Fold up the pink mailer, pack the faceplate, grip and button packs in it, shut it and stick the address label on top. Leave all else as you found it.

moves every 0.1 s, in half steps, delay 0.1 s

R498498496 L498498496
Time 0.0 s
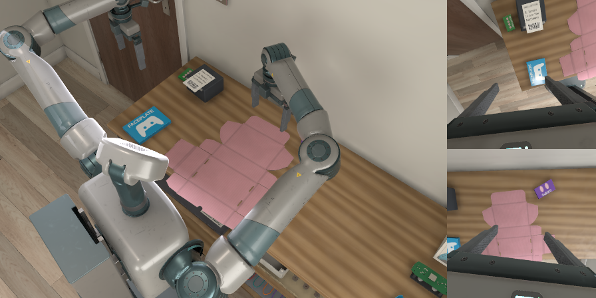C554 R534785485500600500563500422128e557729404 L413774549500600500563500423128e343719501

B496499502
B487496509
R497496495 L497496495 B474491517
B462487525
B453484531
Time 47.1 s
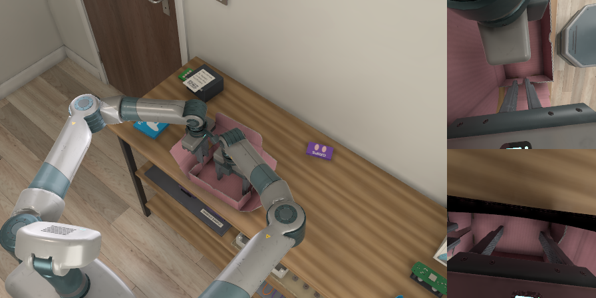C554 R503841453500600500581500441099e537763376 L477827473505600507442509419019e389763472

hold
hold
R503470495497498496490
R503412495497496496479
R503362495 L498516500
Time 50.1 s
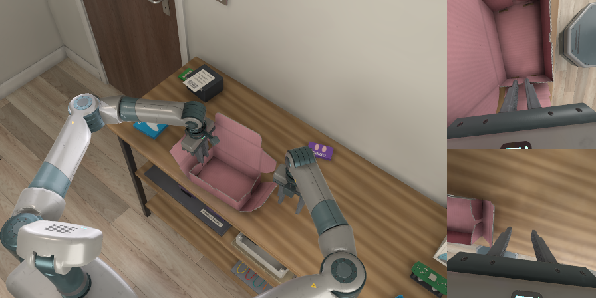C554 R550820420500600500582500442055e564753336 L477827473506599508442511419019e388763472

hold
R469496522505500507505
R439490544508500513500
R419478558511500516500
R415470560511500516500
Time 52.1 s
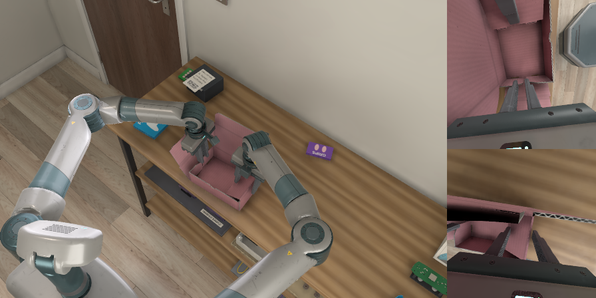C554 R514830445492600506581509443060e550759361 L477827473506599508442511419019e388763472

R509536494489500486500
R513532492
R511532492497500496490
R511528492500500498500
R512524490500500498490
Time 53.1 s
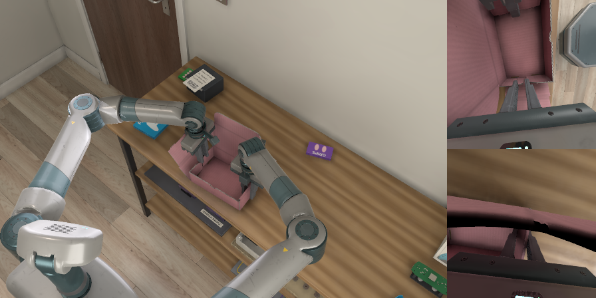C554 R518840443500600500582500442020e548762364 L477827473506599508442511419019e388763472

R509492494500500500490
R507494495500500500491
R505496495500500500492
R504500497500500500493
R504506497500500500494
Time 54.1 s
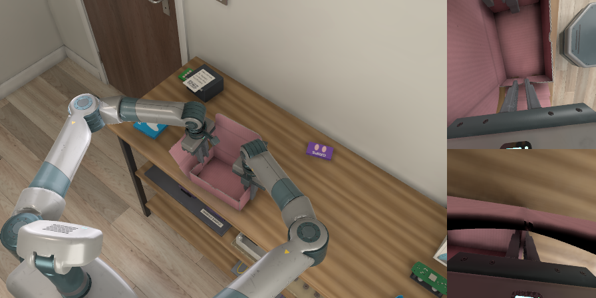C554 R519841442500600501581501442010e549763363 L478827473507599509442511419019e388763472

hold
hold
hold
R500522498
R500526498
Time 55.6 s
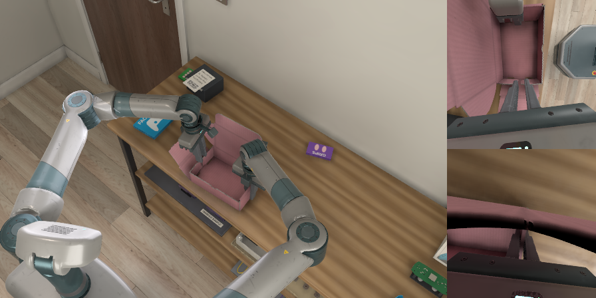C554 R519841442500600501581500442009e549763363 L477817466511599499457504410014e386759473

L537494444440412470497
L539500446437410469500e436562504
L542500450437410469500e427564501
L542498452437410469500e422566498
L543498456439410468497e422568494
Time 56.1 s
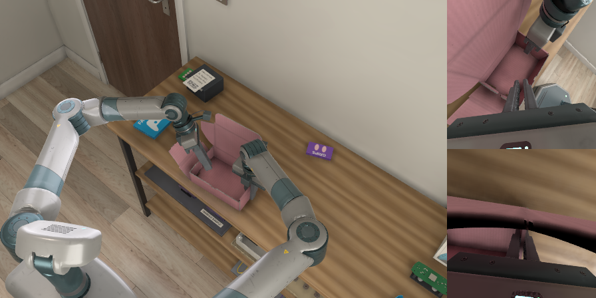C554 R519841442500600501582500442009e549763363 L484816455541588475513467406011e374769474

L541496458439410466500e427564491
L539496460439410466500
L538496463439414468500e444584482
L536496463441418468493e464618470
L540498464446422469500e489640461
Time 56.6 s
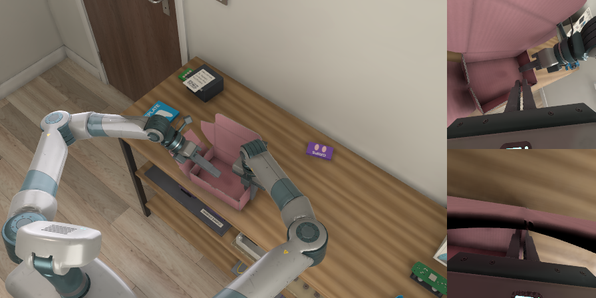C554 R519841442500600501581500442009e549763363 L492816447573565479549429449000e360782472

L544500465448424471500e514646453
L554502464455434476500e544634451
L570506461468454481500e571608456
L582510460481472487500e593580463
L590516457e600554471
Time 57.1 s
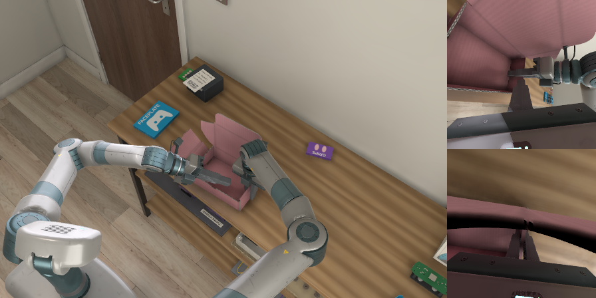C554 R519841442500600501581500442009e549763363 L503817439588548498548413495000e364808464

L579514463e587536478
L552510474e558520485
Le529510491
hold
L502502500
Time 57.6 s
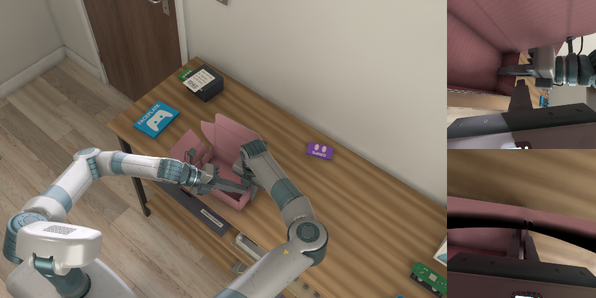C554 R519841442500600501581500442009e549763363 L514819434589546500546411499000e379816460

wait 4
L500502502
L503502504
hold
hold
L500500500
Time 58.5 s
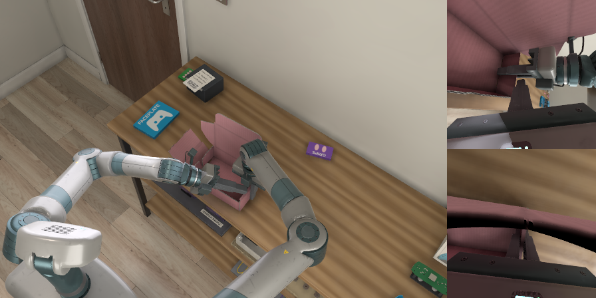C554 R519841442500600501581500442009e549763363 L515819434589546500546411499000e379816460

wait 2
L498510500
L498520500
L498528500
L500530500
L500532500
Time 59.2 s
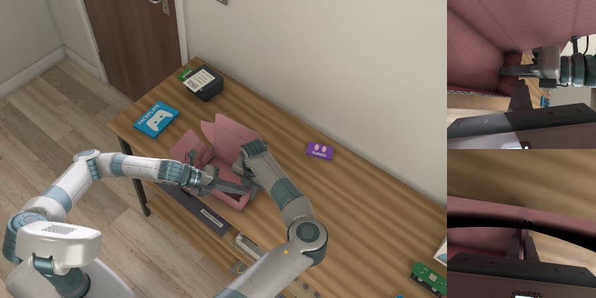C554 R519841442500600501581500442009e549763363 L514821434589546500546411499000e378818459

L500538500
L500544500
L500550500
L500550500498500509500
hold
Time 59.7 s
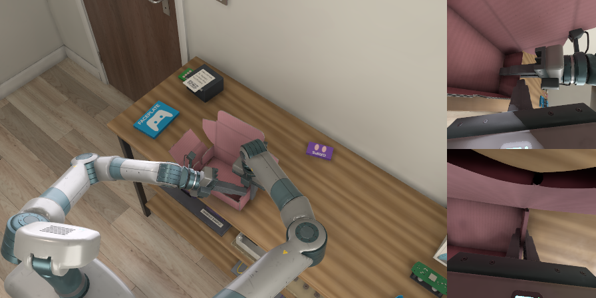C554 R519841442500600501581500442009e549763363 L514822434591542500542409499000e376820457

hold
hold
R500514500 L502538500
R502504498 L502530500
R504502497497498496500 L504526499
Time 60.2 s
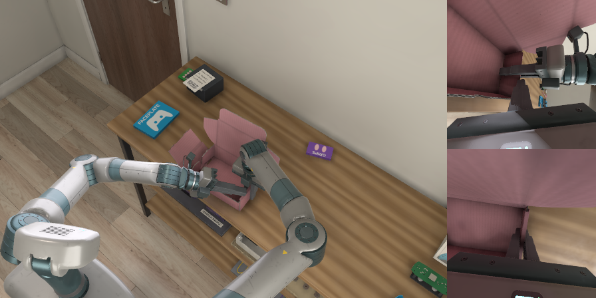C554 R519841442500600501581500442009e549763363 L514822434591541500541409499000e376821457

R504502497495498495500 L502524500
R506502497495498493500 L502526500
R505502495492500491500 L502530500
L502534500
R506504497 L502540500
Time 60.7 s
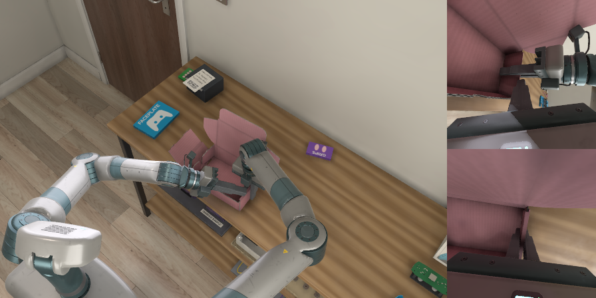C554 R519841442501600500582499442009e549763363 L514822434590543500543410499000e377820458

L502542500
R506506497 L502544500
R506506497495500493500
hold
hold
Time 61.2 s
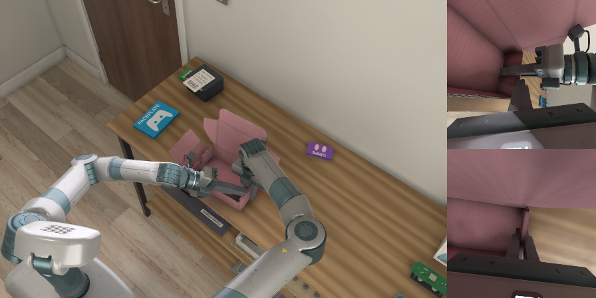C554 R519841442502600499582498442009e548763364 L514822434591542500542409499000e376821457

R502508498497500496500 L502520500e514484510
R500510498500500500500 L500496500e517470517
R500512498500500502500 L487474506
R500516498502500502500 L464460517
L425458536503504506500
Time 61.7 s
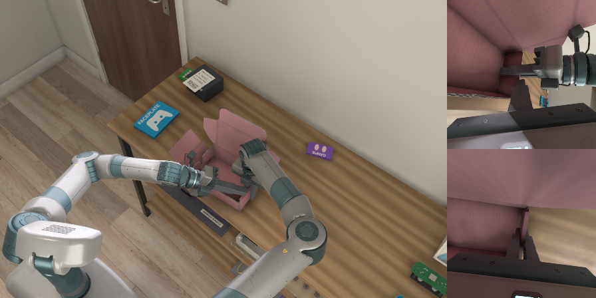C554 R519841442501600500582499442009e549763363 L514821434589545499545411500000e377818459

L399468549509512506510
L403484550521530512500
R500516498500500500500 L425494544532550519509
L448496536538564521500
L461498534543572525500
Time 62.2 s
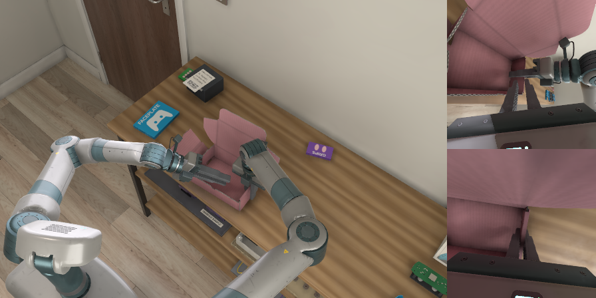C554 R519841442500600500582500442008e549763363 L498816443586551493550415485019e361804466

L467496530547578524509
L467496530550582527500
L465498531552586529509
L463498533554590529500
L464500535554590529509
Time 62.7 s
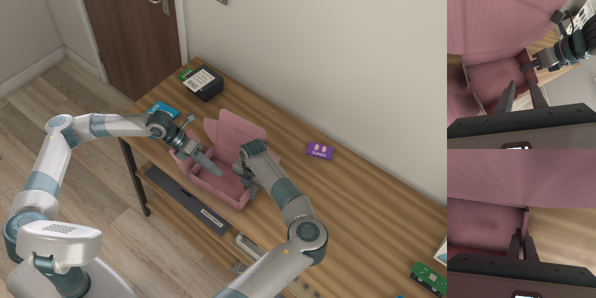C554 R519841442500600500582500442008e549763363 L491816450565571473542437435037e364785472

L462500539556590530500
L463500543556590530509
L462498548556590530500
L462496550556590530509e577430496
L465496553556588530500
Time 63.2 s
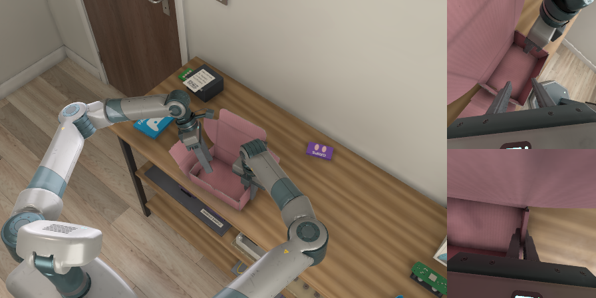C554 R519841442500600500582500442008e549763363 L483816458531592474498474404055e379772473

L468504557554584529500
L473524562547572526500
L478536559536556520500
L485532541523534514500
L492518522511516506503
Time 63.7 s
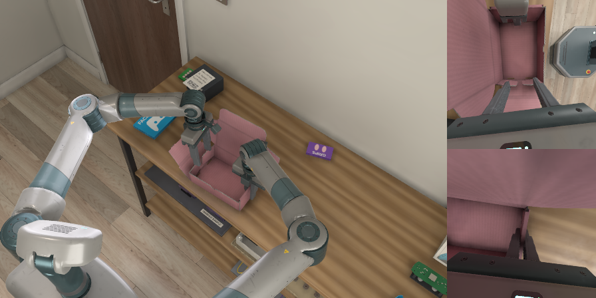C554 R519841442500600500582500442008e549763363 L477819470505600498449501414064e389763472

hold
hold
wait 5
L502498498
L501498496
hold
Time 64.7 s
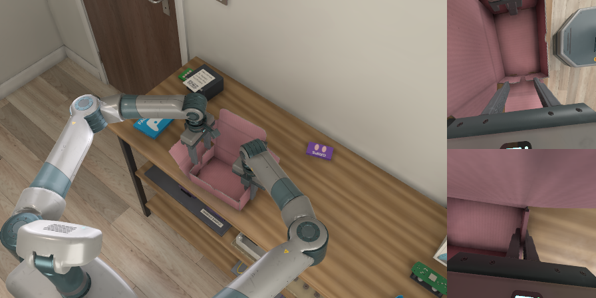C554 R519841442500600500582500442008e549763363 L476821472503600503443504418067e390763472

hold
hold
L500510498
L500522498500502502500
L500528498
L502530500
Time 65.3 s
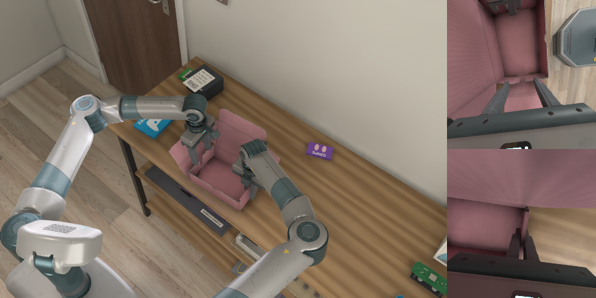C554 R519841442500600500582500442008e549763363 L476822472502600503443504418067e390764472

L502528500500500500500
L502528498500500500492
L502532498
L501534496502500500489
L502532498
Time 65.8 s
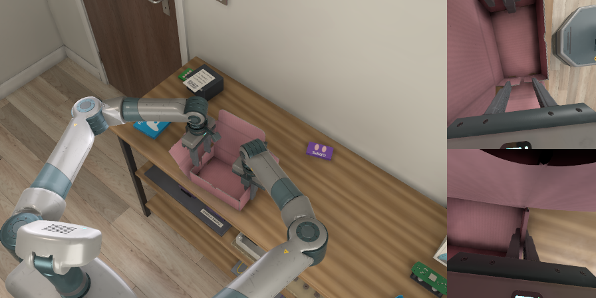C554 R519841442500600500582500442008e549763363 L476825472502600503442503419057e391766472

hold
hold
hold
R500510500500500500510 L498526500496498503500
R500504500500500500517 L498524500492498503500
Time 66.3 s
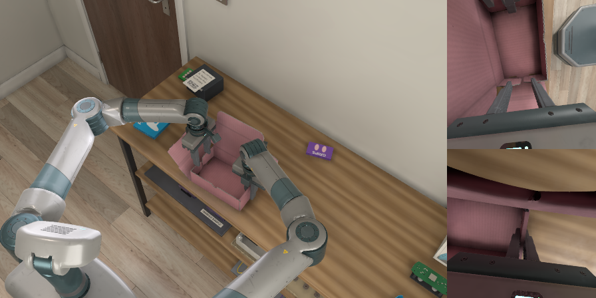C554 R519841442500600500582500442010e549763363 L477826472502600504442504419053e391766472

R492500503
R489496506
R489488506
R493482505
L496524503498500502500
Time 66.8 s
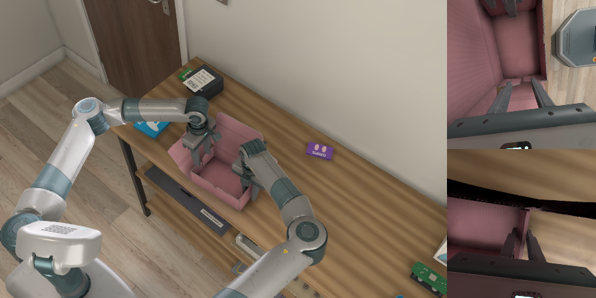C554 R519841442500600500582500442026e549763363 L477826472502600501442502418052e391766472

R498490502 L498524500
hold
hold
hold
hold
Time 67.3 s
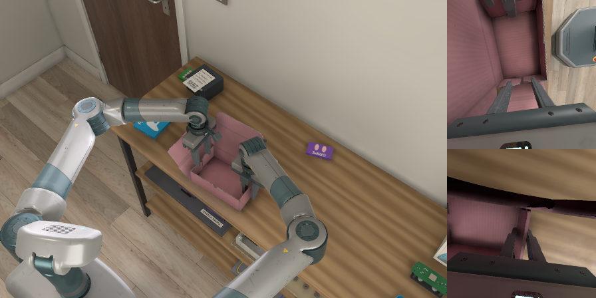C554 R518839442500600500582500442026e549762363 L477826472501600501442502418052e391766472

hold
hold
R502500500
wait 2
R502502500500500500494
R502504500500500500474
R504502497
R502498498
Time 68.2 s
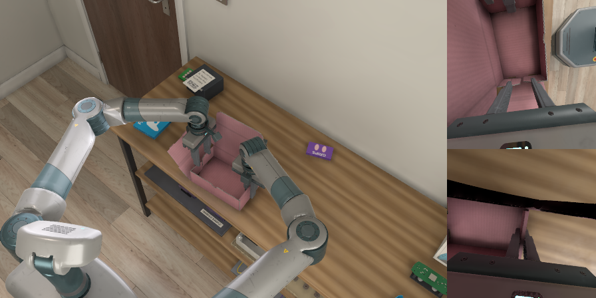C554 R519839442500600500582500442009e549762363 L477826472501600501442502418052e391766472

R502494498
R502490498
R502488500
hold
R502498500
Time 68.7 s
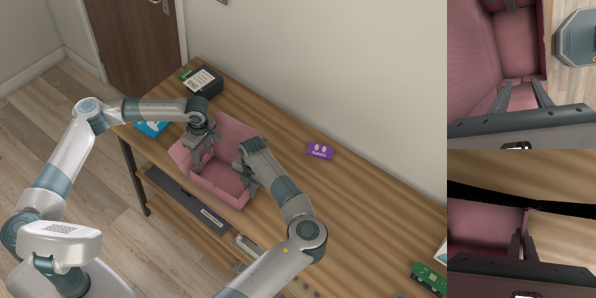C554 R519838442501600500582499442008e549761363 L476826472501600501442502418052e391766472

R502506500
R502514500
R502518498
R502520498
R502526498
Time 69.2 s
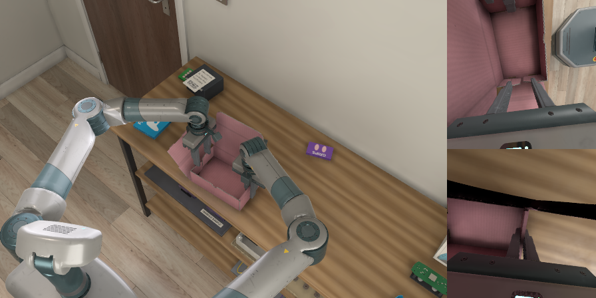C554 R519839442500600500582500442008e549762363 L477826472501600501442502418052e391766472

R502532498
R502536498
hold
hold
hold
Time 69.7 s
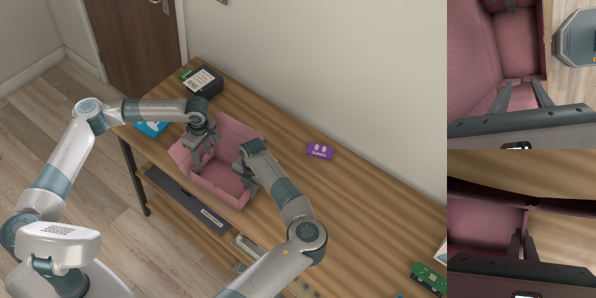C554 R519840442501600501582500442009e549763363 L477826472502600502442502418052e391766472

hold
R502512498
R502502498
R503498495495500497500
R505498495493500493500
R507498493490500490500
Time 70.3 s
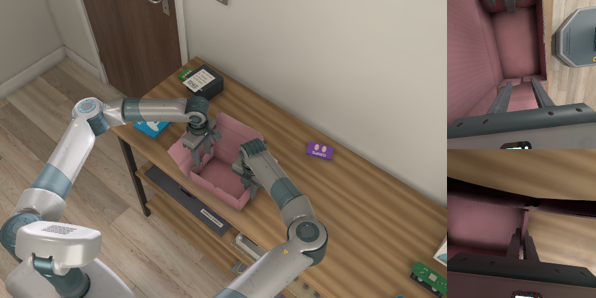C554 R519840442501600501582500442008e549763363 L477826472501600501442502418052e391766472

R509498492490500488500
R511502492490500488500
R511506492
R509514492
R509522492
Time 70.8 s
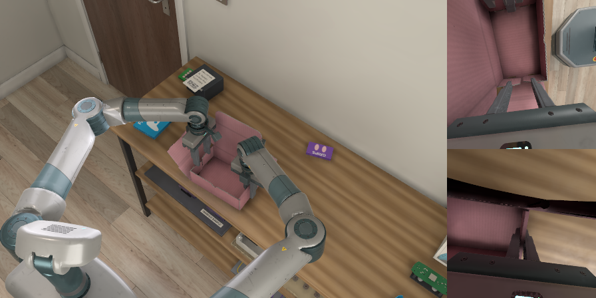C554 R519839442504600499582496442009e548761364 L476826472501600501442502418052e391766472

R509528492
R509530492
R509534492
R509540492
R509540492
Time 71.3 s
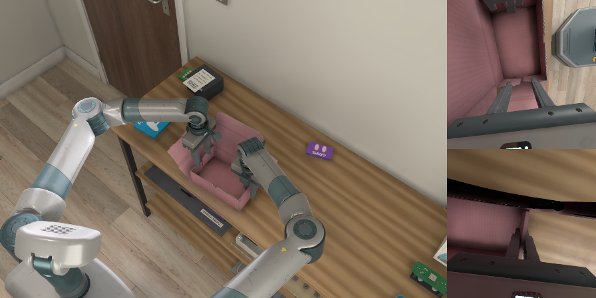C554 R519840442504600499582496442010e548762364 L477826472502600501442502418052e391766472

R509536492
hold
hold
L496506499
L495486495496498503500
L493456473487484498500e489476504
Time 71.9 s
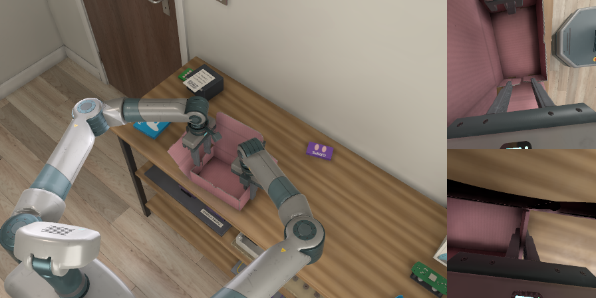C554 R519841442503600499581497442010e548763364 L477825472502600501442502418052e391766472

Re485504519 L495430448478466490490
L508434435464440480500
L524460433451418475488
L537486436440404470500
L544496441435398467491
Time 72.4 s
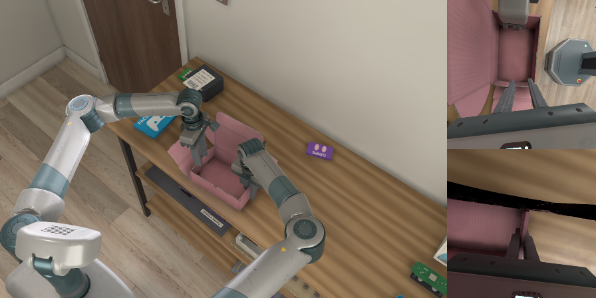C554 R519841442503600499582497442009e548762364 L477816463512598487466491406035e386765473

L546500443435396467500
L547498449435396465492e408574497
L548498451435396465500
L547496455435398465491
L543496459439404466500
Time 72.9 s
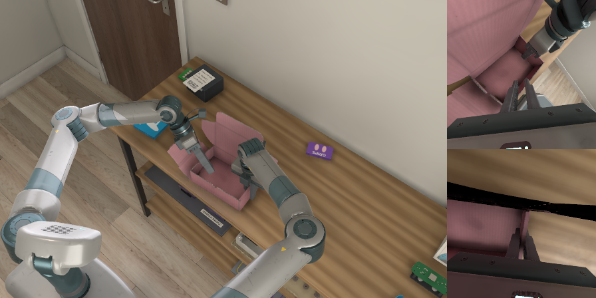C554 R519841442503600499582497442009e548762364 L486816452550581469527451417018e369779473

L540498462442410470500e445588476
L540498464446414471492e470628461
L544500463448418471500e502656447
L551502466450420473500e529660438
L563504466461438477500
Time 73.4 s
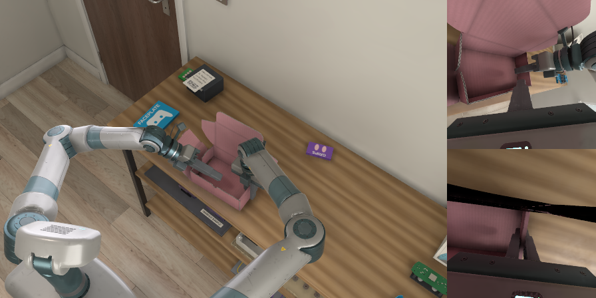C554 R519841442503600499582497442009e548762364 L494816444581557484551420469000e359799468

L579508463475458484500
L590514459486478490500
L592520459
L570524469
L541528482500498500500
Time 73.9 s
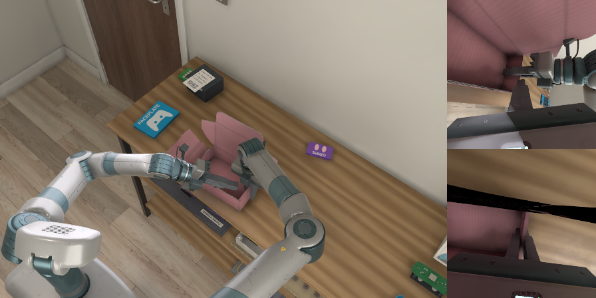C554 R519841442503600499582497442009e548762364 L509818436588547499547412499000e374820458

L517526493
L506524499e499508496
L502518500
hold
hold
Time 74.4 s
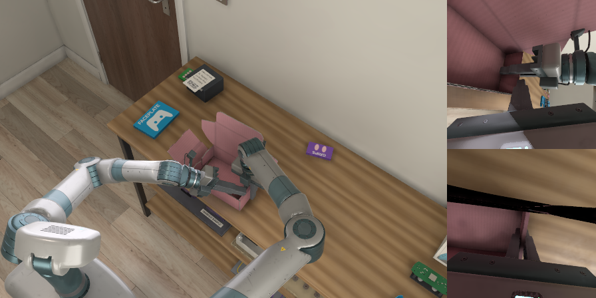C554 R519841442503600499582497442009e548762364 L514821434589546500546411500000e379823455

hold
L502522500
L502528500
L502534500
L502538500
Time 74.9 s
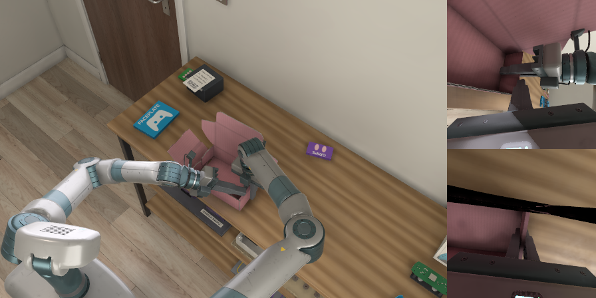C554 R519841442503600499582497442009e548762365 L514822434590545500545410499000e378823455

L502542500
L502544500
L502544500
hold
hold
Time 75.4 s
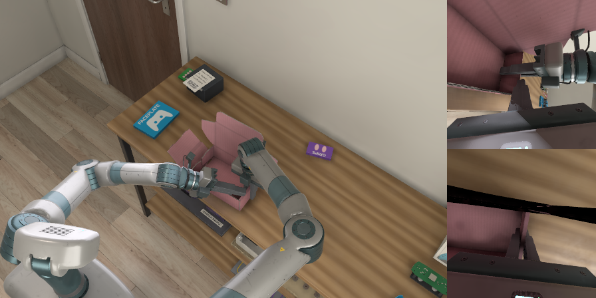C554 R519841442503600499582497442009e548762365 L514822434591542500542409499000e377825454

hold
hold
hold
hold
hold
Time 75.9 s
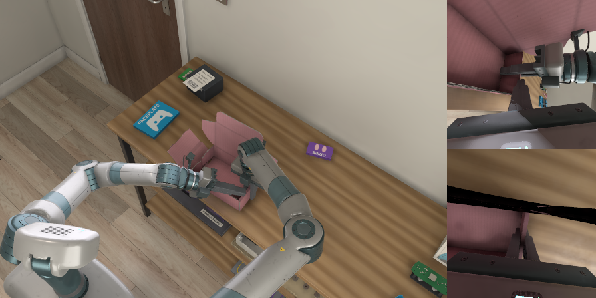C554 R519841442503600499582497442009e548762365 L514822434591542500542409499000e377825454

hold
hold
hold
hold
hold
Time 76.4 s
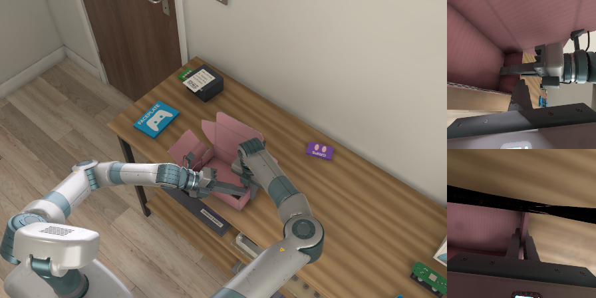C554 R519841442503600499582497442009e548762365 L514822434591542500542409499000e377825454

L504526499
L502512500
L500508502
L497508505
L497516505
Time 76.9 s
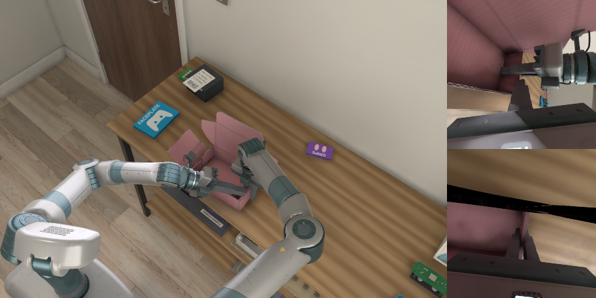C554 R519841442503600499582497442009e548762364 L514822434590544500544410500000e378824455

L497528505
L497536505
L497544505
L496550503
L498552502
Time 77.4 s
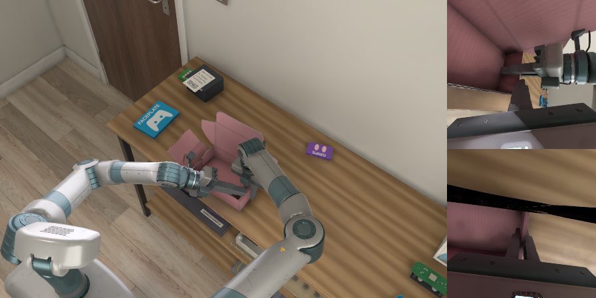C554 R519841442503600499582497442009e548762365 L514822434590543500543410499000e377825454

hold
L499552504
hold
hold
hold
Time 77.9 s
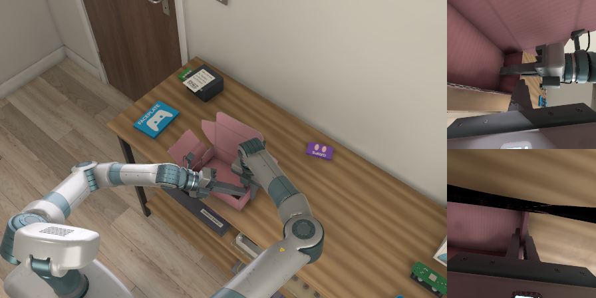C554 R519841442503600499582497442009e548762365 L514822434591541500541409499000e376826453

L499520504e510480512
L493492505e514464522
L470470516
L440450529
R507532493495500493500 L403448548502502512500
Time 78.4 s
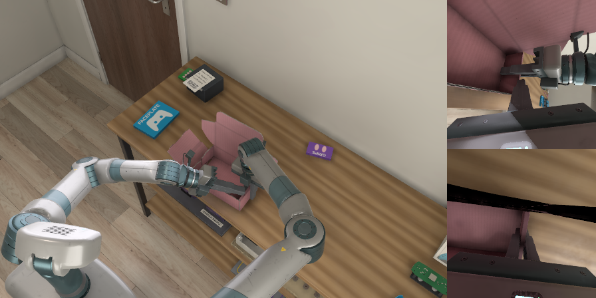C554 R519841442503600499582497442009e548762365 L512821435589545500545411500000e377823456

R505528495497500496500 L379458563505508517510
R502526498500500500500 L368472581510516533500
R500522500503500504500 L367476596515526550507
L367474604520534563500
L365472608521538571508
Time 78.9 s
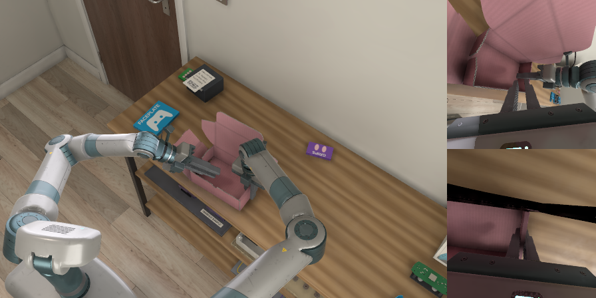C554 R519841442501600500582499442009e548762364 L488813450578562496561422490017e358805465

L362472611522540575500
L363476615522540577508
L364484621522540577500
L367494626522540577510
L373510629522538575500e545424512
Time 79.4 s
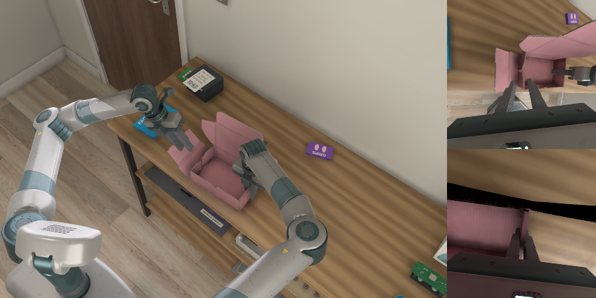C554 R519841442500600501582500442009e549762363 L461809473537593493584464460042e356779472

L384530623519534568512e534430508
L413572603515524548500e519462505
L443604578509514529500
L470594548
L486558525
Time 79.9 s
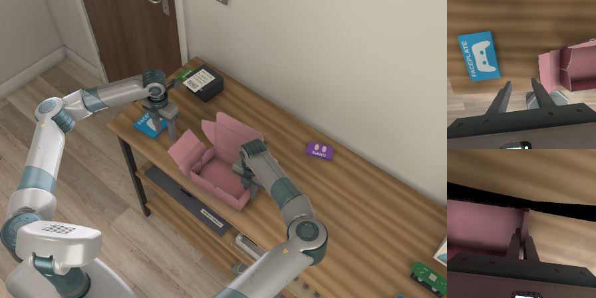C554 R519841442500600501582500442009e549762363 L443821494502600499582498443055e361768474

hold
hold
hold
hold
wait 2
L551476466495500495505
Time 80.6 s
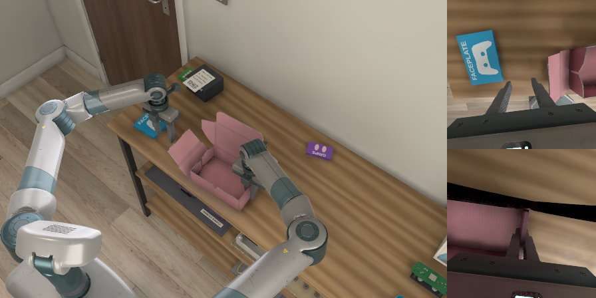C554 R519841442500600501582500442009e549762363 L442825497500600501582500442055e360771474

L596452434492500487500
L615442420489500484500
L606448426489500484500
L596464434489500484500
L590476437489500486500e557496498
